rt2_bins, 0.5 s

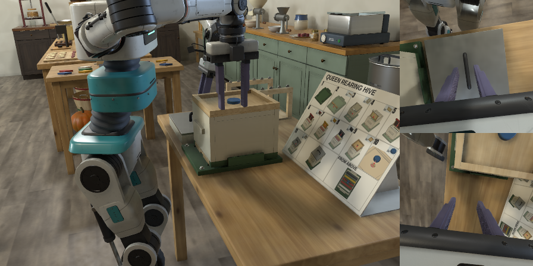R 412 -260 240, 0 1 -100, 94 35 1, 54. L 287 176 118, -25 -9 -97, -34 94 0, 38. Base. Camera 413 -1253 529, -9 93 -35, 100 8 -4

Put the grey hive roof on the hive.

0 130 73 111 128 128 128 148 128 128 128 128 128 128 179 128 128 128
